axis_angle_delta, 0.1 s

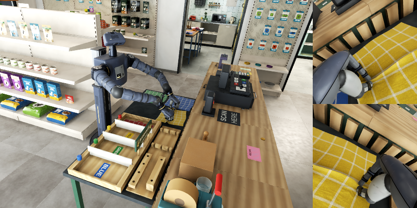R 678 -86 14, 0 19 -98, 99 12 2, 1, tips 16 25 123, 19 39 121, 6 44 70, -10 40 63, -21 39 56. L 648 80 14, 4 -18 -98, -99 -12 -2, 0, tips 15 -28 123, 18 -41 122, 6 -43 69, -10 -40 61, -21 -39 55. Base. Camera 1179 -1388 929, -38 79 -49, 88 46 5

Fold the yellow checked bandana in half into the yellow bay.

right position: 0.1 0.0 -0.2; rotation: -0.75 -0.63 -0.17 0.1; gripper: 0.0; thumb: 0.1 1.7 -0.5; index: 0.2 -1.1 -0.6; middle: 0.0 0.0 -0.3; ring: 0.0 0.0 -0.2; little: 0.1 0.0 -0.2
left position: 0.1 0.0 -0.2; thumb: 0.1 -1.7 -0.5; index: 0.3 1.4 -0.8; middle: 0.0 0.0 -0.3; ring: 0.0 0.0 -0.2; little: 0.0 0.0 -0.1
base: 0.0 0.0 0.0
